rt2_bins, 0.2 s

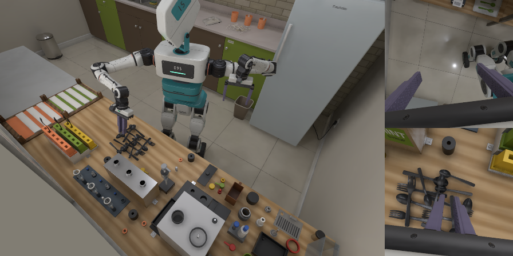R 500 -253 111, 29 -9 -95, -27 -96 1, 20. L 199 380 264, 0 0 -100, 0 -100 0, 128. Base. Camera 1148 314 1016, -65 -13 -75, -24 97 4

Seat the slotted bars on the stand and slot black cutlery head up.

0 132 168 117 141 173 132 215 128 128 128 128 128 128 0 128 128 128
